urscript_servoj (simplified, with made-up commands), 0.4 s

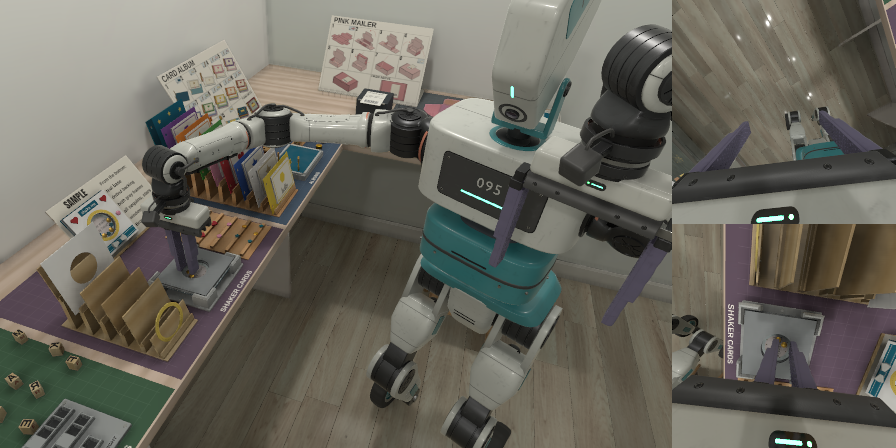R joints 82 60 -75 70 -97 97 -14, 518 -473 894, 0 0 -100, 39 -92 0, 19. L joints 156 27 -125 80 -36 104 -139, 399 187 1218, 0 0 -100, 0 -100 0, 128. Torso joints 311. Base. Camera 874 231 1603, -61 -49 -62, -65 75 4
right: servoj([1.4398, 1.0467, -1.3010, 1.2207, -1.6869, 1.6977, -0.2439])
right: rq_move(216)
left: servoj([2.7221, 0.4734, -2.1836, 1.4027, -0.6304, 1.8134, -2.4182])
left: rq_move(0)
set_torso([0.311])
set_base([0.000, 0.000, 0.0000])

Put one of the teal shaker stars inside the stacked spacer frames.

right: servoj([1.4374, 1.1472, -1.2822, 1.3773, -1.6575, 1.7262, -0.1863])
left: servoj([2.7231, 0.4733, -2.1833, 1.4035, -0.6301, 1.8134, -2.4175])
set_base([0.000, 0.000, 0.0001])
